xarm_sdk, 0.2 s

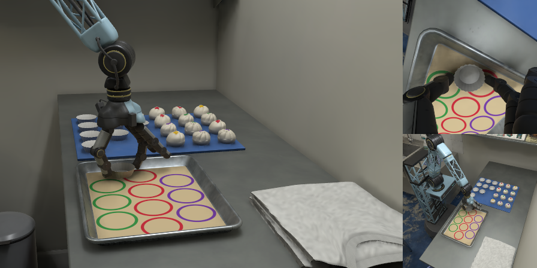R 525 -119 33, 3 1 -100, 91 42 3, 66, tips 0 -47 176, 30 121 160, 0 42 178, -30 121 160. Base. Camera 367 -1397 523, 26 92 -30, 96 -27 3
arm.set_servo_cartesian([525.4, -119.5, 32.8, 178.2, 0.3, 114.6])
arm.set_gripper_position(366)
arm.move_thumb(0.0, -46.5, 175.8)
arm.move_index(30.3, 121.0, 160.4)
arm.move_middle(0.0, 42.4, 177.7)
arm.move_ring(-30.3, 120.9, 160.4)
base.move(0.0, 0.0, 0.0)

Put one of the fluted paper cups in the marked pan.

arm.set_servo_cartesian([525.4, -119.4, 56.6, 178.2, 0.3, 114.6])
arm.set_gripper_position(353)
arm.move_thumb(0.0, -45.8, 175.9)
arm.move_index(30.3, 122.0, 159.3)
arm.move_middle(0.0, 41.5, 177.8)
arm.move_ring(-30.3, 122.0, 159.3)
base.move(-0.1, 0.0, 0.0)
